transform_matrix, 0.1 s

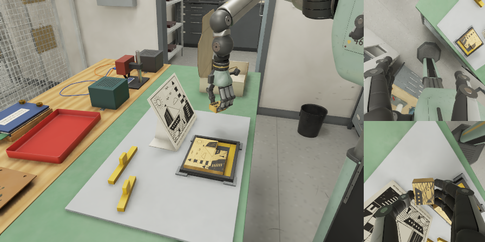R 242 -472 132, 1 0 -100, -25 97 -1, 39, tips 0 -29 145, 23 28 147, 0 27 146, -23 27 147. L 312 126 523, 0 0 -100, 0 -100 0, 126, tips 0 76 145, 23 -74 147, 0 -74 147, -23 -74 147. Base. Camera 728 335 611, -32 -79 -52, -92 38 -1
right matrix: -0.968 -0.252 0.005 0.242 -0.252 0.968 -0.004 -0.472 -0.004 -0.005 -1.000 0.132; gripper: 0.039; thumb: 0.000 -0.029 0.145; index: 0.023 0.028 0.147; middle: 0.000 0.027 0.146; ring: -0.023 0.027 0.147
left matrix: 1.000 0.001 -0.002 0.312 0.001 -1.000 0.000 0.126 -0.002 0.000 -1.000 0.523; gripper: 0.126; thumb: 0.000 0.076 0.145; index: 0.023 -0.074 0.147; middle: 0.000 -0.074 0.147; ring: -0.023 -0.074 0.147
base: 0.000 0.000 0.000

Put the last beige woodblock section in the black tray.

right matrix: -0.898 -0.440 0.001 0.251 -0.440 0.898 0.006 -0.424 -0.004 0.005 -1.000 0.122; gripper: 0.024; thumb: 0.000 -0.017 0.142; index: 0.023 0.021 0.145; middle: 0.000 0.020 0.145; ring: -0.023 0.019 0.145
left matrix: 1.000 0.001 -0.001 0.312 0.001 -1.000 -0.001 0.126 -0.001 0.001 -1.000 0.523
